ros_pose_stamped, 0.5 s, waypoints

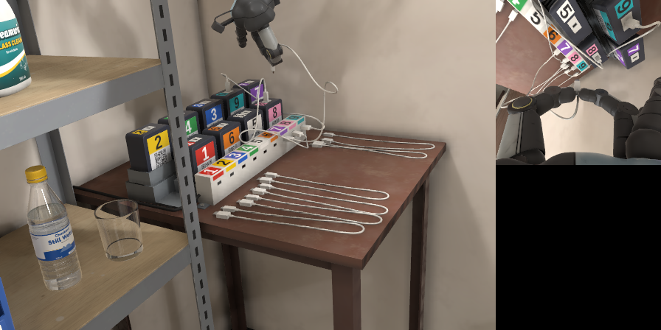R 706 -344 240, -12 -37 -92, 67 -71 20, 4, tips 0 -17 158, 30 127 155, 0 11 160, -30 126 156. Base. Camera 191 822 484, 43 -82 -37, -90 -43 -9
pose: {position: {x: 0.7064, y: -0.3439, z: 0.2398}, orientation: {x: 0.917, y: 0.345, z: -0.122, w: 0.156}}
gripper: {position: 0.0044}
thumb: {thumb_x: 0.0000, thumb_y: -0.0166, thumb_z: 0.1575}
index: {index_x: 0.0303, index_y: 0.1270, index_z: 0.1547}
middle: {middle_x: 0.0000, middle_y: 0.0111, middle_z: 0.1603}
ring: {ring_x: -0.0303, ring_y: 0.1260, ring_z: 0.1556}
base: {forward: 0.0000, left: 0.0000, turn_left: 0.000}

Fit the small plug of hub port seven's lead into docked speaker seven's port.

pose: {position: {x: 0.7676, y: -0.4253, z: 0.2397}, orientation: {x: 0.793, y: 0.577, z: -0.141, w: 0.136}}
gripper: {position: 0.0000}
thumb: {thumb_x: 0.0000, thumb_y: -0.0039, thumb_z: 0.1493}
index: {index_x: 0.0303, index_y: 0.1272, index_z: 0.1545}
middle: {middle_x: 0.0000, middle_y: -0.0102, middle_z: 0.1454}
ring: {ring_x: -0.0303, ring_y: 0.1263, ring_z: 0.1561}
